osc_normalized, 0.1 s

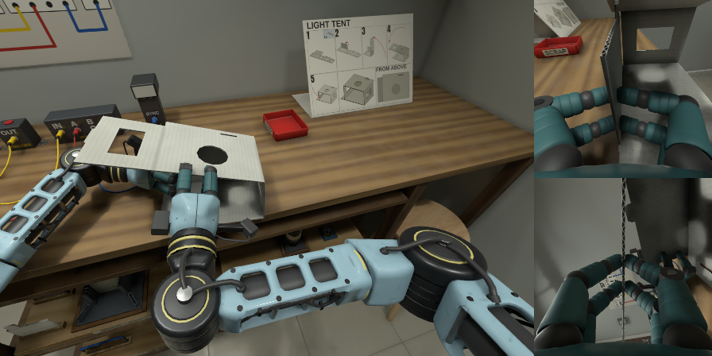R 406 205 148, 92 38 0, -11 26 -96, 0, tips 19 -6 130, 19 7 130, -19 7 130, -19 -6 130. L 511 289 41, 38 -90 -22, -92 -38 -6, 0, tips 19 0 105, 19 -14 106, -19 -11 106, -19 2 105. Base. Head 13 43. Camera 133 20 428, 71 16 -69, 22 -98 0

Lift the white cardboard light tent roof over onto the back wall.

[0.001, 0.002, -0.015, -0.029, -0.007, -0.001, 1.00, 0.000, 0.000, 0.000, 0.000, 0.000, 0.000, 0.000, 0.000, 0.000, 0.000, 0.000, 0.000, 0.000, 0.000, 0.000, 0.000, 0.000, 0.000, 1.00, 0.000, 0.000, 0.000, 0.000, 0.000, 0.000, 0.000, 0.000, 0.000, 0.000, 0.000, 0.000, 0.000, 0.000, 0.000, 0.000, 0.000]
